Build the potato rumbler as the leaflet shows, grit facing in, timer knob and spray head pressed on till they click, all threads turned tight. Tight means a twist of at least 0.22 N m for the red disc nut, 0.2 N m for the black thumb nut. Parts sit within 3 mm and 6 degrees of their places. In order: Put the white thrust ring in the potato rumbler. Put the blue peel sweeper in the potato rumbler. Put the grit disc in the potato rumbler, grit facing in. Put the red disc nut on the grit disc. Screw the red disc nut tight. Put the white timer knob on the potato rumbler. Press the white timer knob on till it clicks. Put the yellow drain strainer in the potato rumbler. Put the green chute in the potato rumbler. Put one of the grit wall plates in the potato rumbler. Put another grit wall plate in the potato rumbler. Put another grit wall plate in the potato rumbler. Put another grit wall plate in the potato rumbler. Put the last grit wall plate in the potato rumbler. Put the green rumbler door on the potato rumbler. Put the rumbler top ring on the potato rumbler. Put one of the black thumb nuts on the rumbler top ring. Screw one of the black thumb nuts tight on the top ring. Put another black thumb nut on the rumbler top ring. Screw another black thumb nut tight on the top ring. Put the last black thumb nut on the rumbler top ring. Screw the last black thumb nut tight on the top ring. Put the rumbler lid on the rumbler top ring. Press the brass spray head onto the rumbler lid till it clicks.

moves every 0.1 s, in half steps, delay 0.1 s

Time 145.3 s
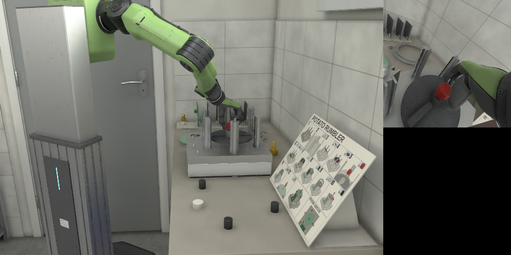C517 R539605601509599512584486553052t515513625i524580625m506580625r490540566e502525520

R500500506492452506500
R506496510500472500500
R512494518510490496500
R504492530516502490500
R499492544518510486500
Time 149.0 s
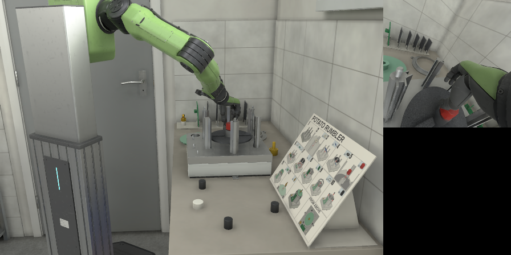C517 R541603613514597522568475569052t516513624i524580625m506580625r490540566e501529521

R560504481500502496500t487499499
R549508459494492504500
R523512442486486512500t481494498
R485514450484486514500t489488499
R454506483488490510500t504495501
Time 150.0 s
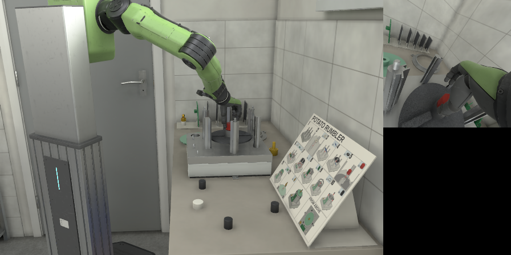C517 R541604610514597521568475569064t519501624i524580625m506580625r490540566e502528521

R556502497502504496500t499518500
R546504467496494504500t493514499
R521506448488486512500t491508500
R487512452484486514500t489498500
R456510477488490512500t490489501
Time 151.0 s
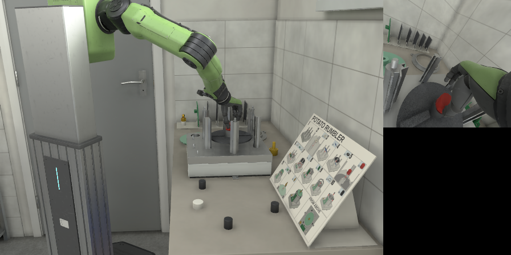C517 R541603609514597520568476570068t509497623i524580625m506580625r490540566e502526521

R556506503504504496500t513514501
R550508475498494504500t501518500
R523508454490488510500t496518500
R495508454484486512500t487516501
R474510468486490510500t480508502
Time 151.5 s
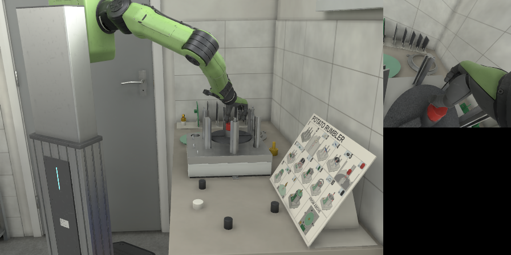C517 R545604607508598518566482573045t542520621i524580625m506580625r490540566e508517524

R468510486t476499503
R478504506502498496500t476494502
R486500522508502490500t479494501
R484498532510508488500t478496499
R484500514502508494500t480498498
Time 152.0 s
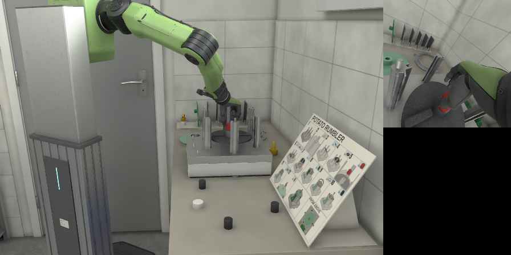C517 R538604609510598519567479572051t515515624i524580625m506580625r490540566e503524521

R494502470486502506500t486500498
R505508436472498516500t492500499
R537510450480494512500t498500500
R578502481504492502500t509499502
R566494503514494496500t512499502
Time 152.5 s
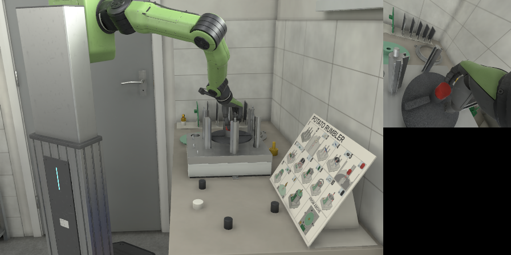C517 R544606601504599509566490574051t504514623i524580625m506580625r490540566e512510526

R510494512510496496500t511500501
R464498524506498496500
R448498537508502494500
R451496545510506492500
R459494547510510492500t511506501
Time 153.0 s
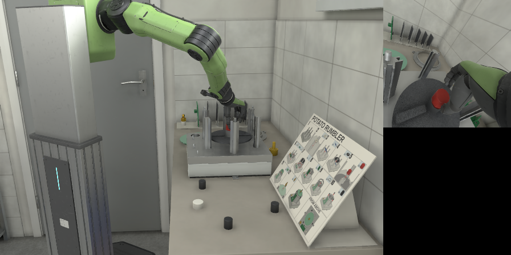C517 R540604607509598518565481573060t508505623i524580625m506580625r490540566e505521521

R478498516500508498500t510511501
R496504464482502510500
R505510434470498518500t499501500
R503510450476498516500
R500506482
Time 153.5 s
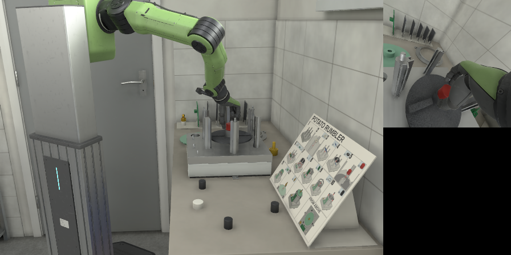C517 R537605601504600506567493573050t517515624i524580625m506580625r490540566e510512525

Rt499499500
hold
R502500500
R538500503508498496500
R580496507518494492500
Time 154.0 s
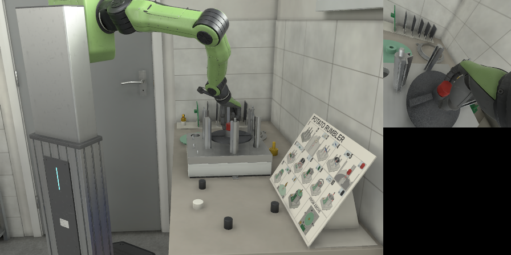C517 R538606600502600504567495574052t515514624i524580625m506580626r490540566e514506529

R558494509518494494500
R500496516510496496500
R458496529506498496500
R449496539508502494500
R451494545512506492500
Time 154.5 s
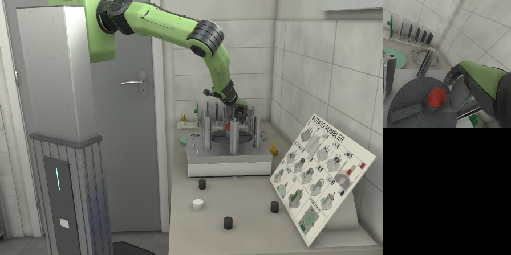C517 R543605604507599515564484575056t507509624i524580625m506580626r490540566e510514524

R459494545510510492500t511508501
R480498512498508496500t509512501
R494502492494504502500t503505500
Rt499501500
Rt498499500
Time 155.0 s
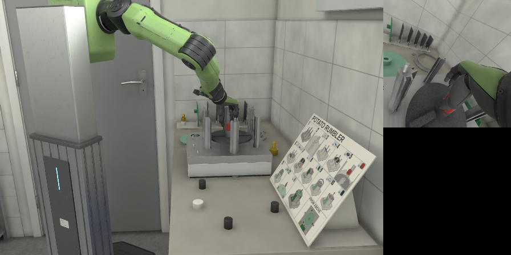C517 R537604609511598517568481571050t517515624i524580625m506580626r490540566e504524521

hold
Rt499499500
hold
R502500494498500500500
R504502482494500504500
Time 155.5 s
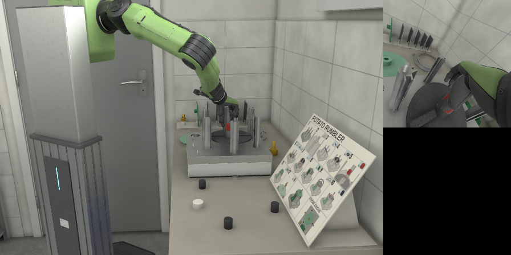C517 R537604609510598517568481571051t515514624i524580625m506580626r490540566e504524521

R504502472490500506500
R504504472488498508500
R502504474488498508500
R500504478488498508500
R500504484490496506500
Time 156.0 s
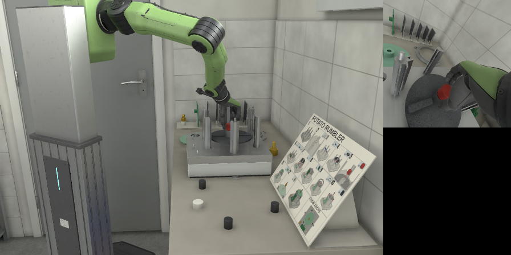C517 R538605602504600508568492573051t515514624i524580625m506580626r490540566e511512525

R502504494496486504500
R504504502502478502500
R504502504504476500500
R504500504506474500500
R504500506508474500500
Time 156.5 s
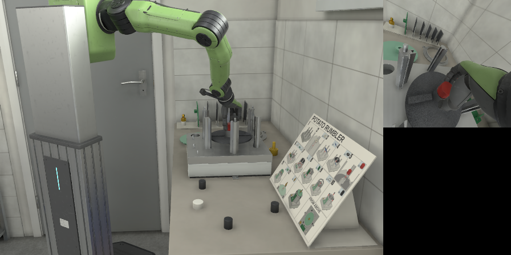C517 R538606601501600507554493584051t515514624i524580625m506580626r490540566e513507528

R504500504508474498500
R502500502506474496500
R500500500504478496500t500505500i500495500m500495500
R498500500502486498500
Rt500505500i500495500m500495500
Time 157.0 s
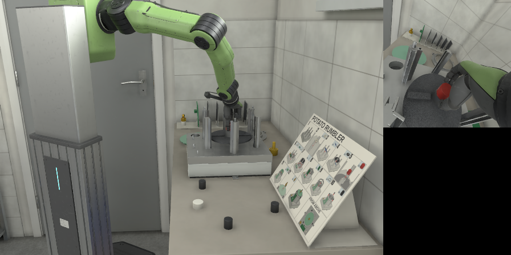C517 R539606602501599512536488592047t515516624i524577625m506578626r490540566e512509526

Rt500504500i500495500m500495500
Rt500504500i500495500m500495500
R500500500t500504500i500495500m500495500
Rt500504500i500495500m500495500
Rt500501500i500499500m500499500
Rt501518496i499491498m500491497r500500499
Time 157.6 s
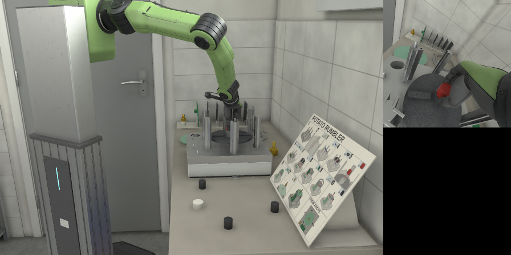C517 R539606602501599512535488593034t515521625i524570626m506570626r490540566e512509526

Rt504540484i497480493m499481491r500500497
Rt507555468i496470488m499472485
Rm499472485r500500497
R502500502500506500500t507554468i496468487m501471486r500500497
R502500502498516502500i497467486
R502500504498532504500r500500497
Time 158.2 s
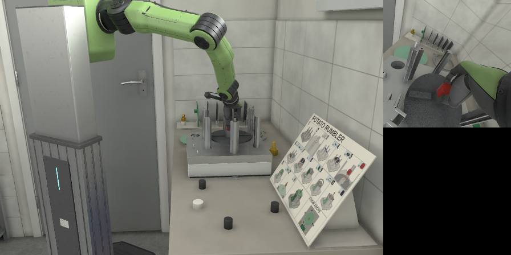C517 R538606602501599512537489592027t516526624i524569625m502567624r490540562e512509526

R500502504500552502500
R500500502502562498500t507554467i495469487r500501497
R500500500506556498500
R500502500506540498500
R500500502504520498500i491471487r500501499
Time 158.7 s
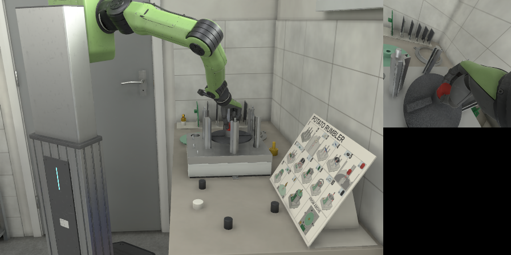C517 R539606602505599512574489567026t512525624i530566625m504568625r490541557e507517522

hold
Rt513553467m501470484r500501499
hold
R504502500502506498500
R504500500502518498500i494469486r500501499
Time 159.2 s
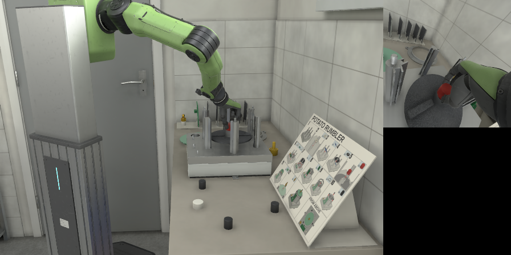C517 R538606602506599512577488562027t513526624i525568625m503568625r490542556e506519521

R502500500502532496500
R502502502502544494500
R502500504500548494500i492468485
R502500504500542498500
R504500504500530500500t509552468i492467484
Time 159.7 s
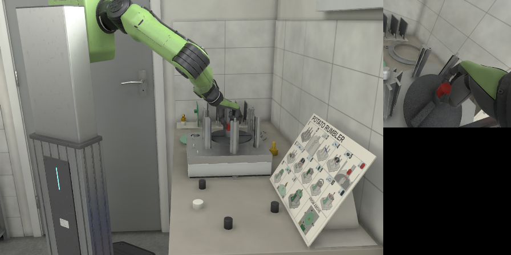C517 R538606602512599510591485538027t515526624i528568626m503568625r490543555e497533520

hold
hold
hold
R506500502498512500500
R506500502498526502500
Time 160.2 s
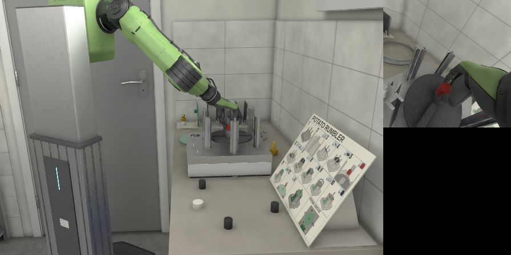C517 R538606602513599508596485525027t518527624i524570626m502567625r490543555e493540521

R506500504500540504500t504552468
R506500504500548508500
R506500502500544508500
R506500502500534506500
R506500500500518502500t503552468
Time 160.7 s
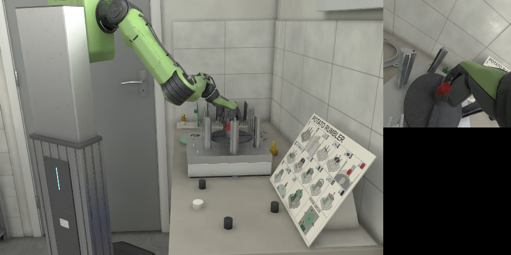C517 R538606602510599503599491490027t519526624i523569625m502566625r490543555e487555532

R504500500
hold
R504500500500500500500
R504500502500502500500
R504500502502512502500
R504500500502524504500t502554467i496467485
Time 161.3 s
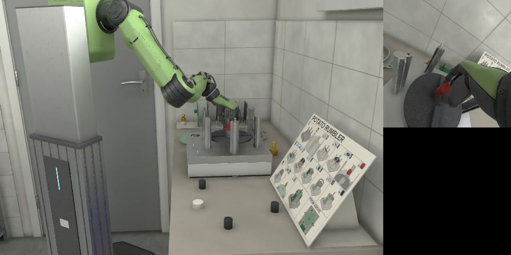C517 R538606602509600503598492484027t518525624i523569625m502565625r490543555e487556533

R504500500502538506500
R504500500504548508500
R504500500504546506500
R502500498502534504500
R500500498500518504500
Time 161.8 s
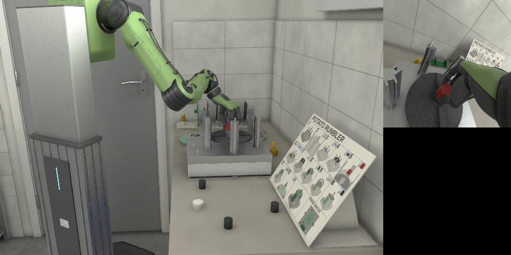C517 R539606603505600504587498450026t509524624i526564624m503566625r490543555e487562544

R500500498500508502500t513555467m501473485
hold
hold
Rt511547478i493477490m499479491
Rt503517496i497492498m499492498
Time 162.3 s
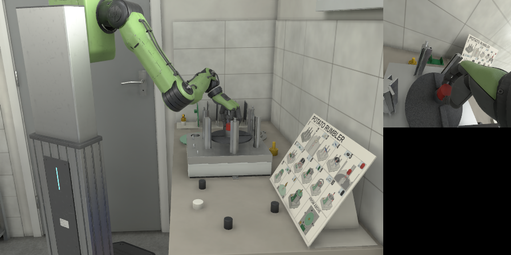C517 R539606602504600504584498445026t508524623i527564624m507567625r490543555e487562545

Rt500499500i501500500m499500500
R498502498t500499499i503501500m500502500
Rt499498499i501503500m500504500
Rt500498499i500504500m500505500
Rt503490500i500513500m500512500r500498505
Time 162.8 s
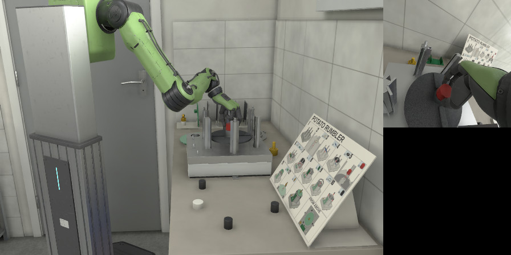C517 R539606602504600504584499445033t508520623i527567625m505570625r490543555e487562545

Rt505490500i498514500m501511500r500499505
Rt505494501i497509500m501507500r500499505
Rt504499501r500499506
R500500500500496500500t502502501
R500500500498482498500r500499504
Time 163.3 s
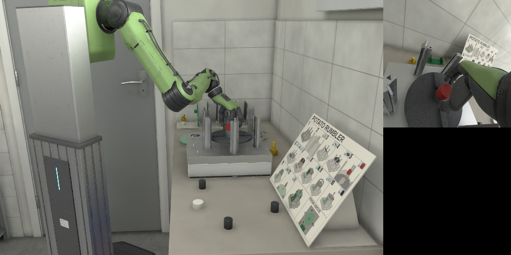C517 R539606602504600504584499446054t514512624i524580625m506581625r490541563e487562545

R500498500498466496500t501501500
R498498500496444490500r500500501
R496500500496426488500
R496500500496416484500
R498500500500416486500
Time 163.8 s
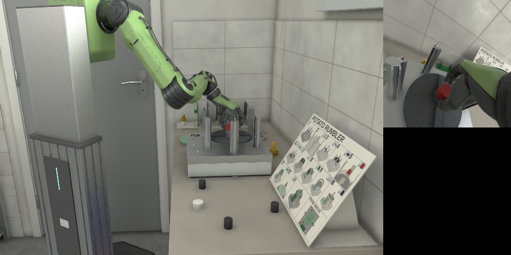C517 R539606602510599503599491488052t515513624i524580625m506581625r490540566e489552529

R498502498502422490500
R498502498504426496500
R500500500502424504500
R500500502498424508500
R500500504494434508500
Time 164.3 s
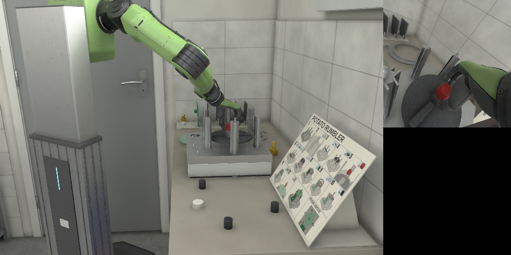C517 R539606602509599512582486555052t515513624i524580625m506581625r490540566e505520521

R506498504494452506500
R542492499500478500500
R570488495506496496500
R540490503506504496500
R488496516504502498500
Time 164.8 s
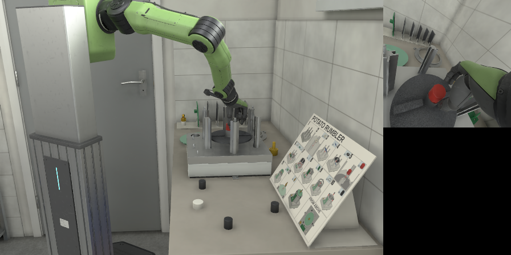C517 R548605602505599513564487576052t515513624i524580625m506581625r490540566e511511526

R454498531506502496500
R449496539510504494500
R451494545512508492500t508503501
R463496539508510492500t513510501
R482498508498506498500t509512501
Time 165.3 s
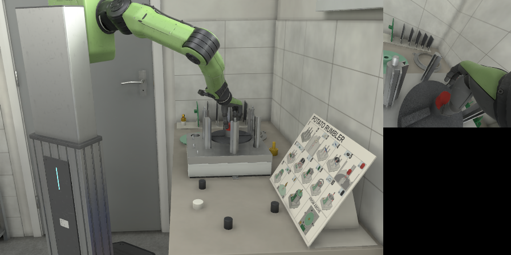C517 R539604608509598518566480573061t511505624i524580625m506581625r490540566e505522521

R496500490494502502500t502504500
Rt498500500
Rt497498500
hold
R498500502
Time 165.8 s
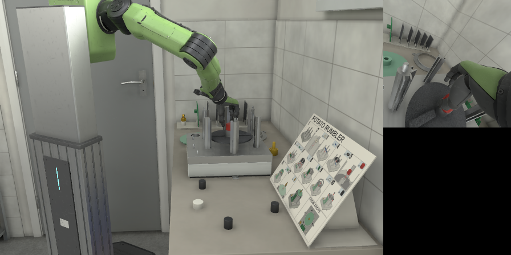C517 R537604609510598516567481571051t516514624i524580625m506581625r490540566e504523521

hold
hold
R502500486496500502500
R504502474490500506500
R504504470488500508500
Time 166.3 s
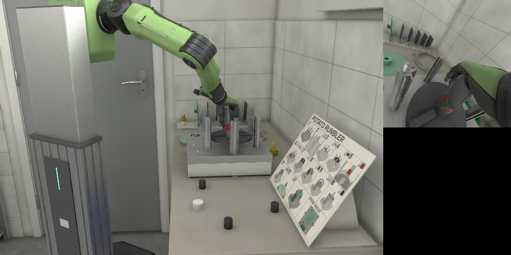C517 R537604607509598515568483572052t516514624i524580625m506581625r490540566e506519522

R504506474488500508500
R502504476488498508500
R500504480488496508500
R500504492494488506500
R502504502500480502500
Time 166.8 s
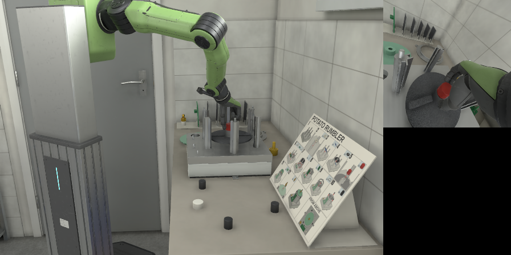C517 R537606600502600505567495574052t516514624i524580625m506581625r490540566e514506528

R506504506504476500500
R506502506506476500500
R504502506506474500500
R504500504506474498500
R502500502506474498500
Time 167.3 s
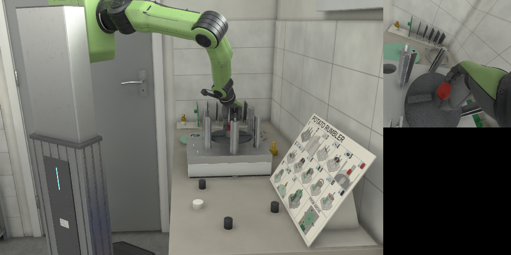C517 R538606602500600508551493586052t516514624i524580625m506581625r490540566e513507527

R500500500506476496500t499504500i500496501m500496501
R498500500504484498500t499505500i500495501
R500500500t500505500i500495500m500495500
R500500500500498500500t500504500i500494500m500494500
Rt500504500i500494500m500494500
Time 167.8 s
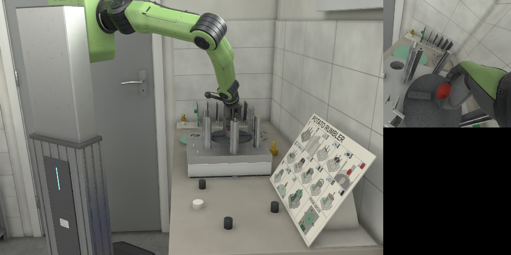C517 R539606602501599512536488593042t515518624i524575625m506576626r490540566e512509526

Rt500504500i500495500m500495500
Rt500504500i500494500m500494500
Rt500504500i500499500m500494500
Rt501511498i499494499m500494498
Rt503534488i497483495m499484493r500500498
Rt507551473i496472489m499475487r500500497
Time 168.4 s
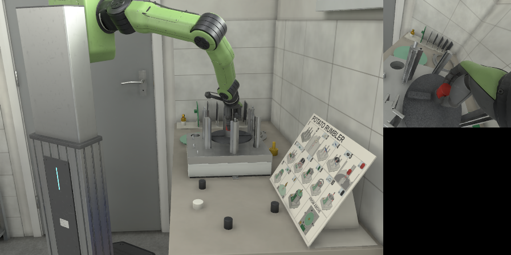C517 R539606602501599512536488593031t515523624i524569626m506569626r490540565e512509526

Rt508555468i496470487m499472485
R500500502500502500500t508555467i496467486m498470484r500500497
R500500502498512502500r500500497
R500500504496528504500
R498502504498546502500m499471485r500500497
